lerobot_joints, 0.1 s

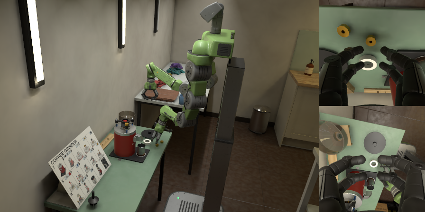R joints 10 -16 63 67 117 151 -85, 472 -267 1020, 0 0 -100, -98 -21 0, 20, tips 19 -18 131, 18 18 130, -18 18 130, -18 -18 130. L joints -54 -2 16 67 142 85 123, 364 -97 778, 27 0 -96, 0 100 0, 33, tips 18 24 146, 18 -25 146, -18 -24 146, -18 24 146. Torso joints 843. Base. Camera -53 1595 1811, 21 -89 -40, -96 -26 7
{"right_j1.pos": 10.0, "right_j2.pos": -15.7, "right_j3.pos": 63.2, "right_j4.pos": 66.6, "right_j5.pos": 117.1, "right_j6.pos": 151.4, "right_j7.pos": -84.9, "right_grip.pos": 16, "right_thumb_x.pos": 18.7, "right_thumb_y.pos": -18.3, "right_thumb_z.pos": 130.6, "right_index_x.pos": 18.4, "right_index_y.pos": 18.1, "right_index_z.pos": 130.4, "right_middle_x.pos": -18.4, "right_middle_y.pos": 17.9, "right_middle_z.pos": 130.4, "right_ring_x.pos": -18.4, "right_ring_y.pos": -18.1, "right_ring_z.pos": 130.2, "left_j1.pos": -53.9, "left_j2.pos": -2.0, "left_j3.pos": 15.7, "left_j4.pos": 66.8, "left_j5.pos": 142.0, "left_j6.pos": 84.8, "left_j7.pos": 122.9, "left_grip.pos": 26, "left_thumb_x.pos": 18.4, "left_thumb_y.pos": 24.3, "left_thumb_z.pos": 146.4, "left_index_x.pos": 18.4, "left_index_y.pos": -24.5, "left_index_z.pos": 146.4, "left_middle_x.pos": -18.4, "left_middle_y.pos": -23.6, "left_middle_z.pos": 146.0, "left_ring_x.pos": -18.4, "left_ring_y.pos": 24.2, "left_ring_z.pos": 146.2, "t1.pos": 843.4, "forward.pos": 0.0, "left.pos": 0.0, "turn_left.pos": 0.0}

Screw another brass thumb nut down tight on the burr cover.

{"right_j1.pos": 10.0, "right_j2.pos": -15.5, "right_j3.pos": 62.9, "right_j4.pos": 66.7, "right_j5.pos": 117.3, "right_j6.pos": 151.2, "right_j7.pos": -84.8, "right_grip.pos": 16, "right_thumb_x.pos": 18.7, "right_thumb_y.pos": -18.4, "right_thumb_z.pos": 130.6, "right_index_x.pos": 18.4, "right_index_y.pos": 18.2, "right_index_z.pos": 130.3, "right_middle_x.pos": -18.4, "right_middle_y.pos": 18.2, "right_middle_z.pos": 130.0, "right_ring_x.pos": -18.4, "right_ring_y.pos": -18.2, "right_ring_z.pos": 130.1, "left_j1.pos": -54.1, "left_j2.pos": -0.5, "left_j3.pos": 14.3, "left_j4.pos": 64.8, "left_j5.pos": 142.7, "left_j6.pos": 82.6, "left_j7.pos": 124.4, "left_grip.pos": 26, "left_thumb_x.pos": 18.3, "left_thumb_y.pos": 24.3, "left_thumb_z.pos": 146.4, "left_index_x.pos": 18.4, "left_index_y.pos": -24.0, "left_index_z.pos": 146.5, "left_middle_x.pos": -18.4, "left_middle_y.pos": -23.8, "left_middle_z.pos": 146.1, "left_ring_x.pos": -18.4, "left_ring_y.pos": 23.5, "left_ring_z.pos": 146.3, "t1.pos": 843.3, "forward.pos": 0.0, "left.pos": 0.0, "turn_left.pos": 0.0}
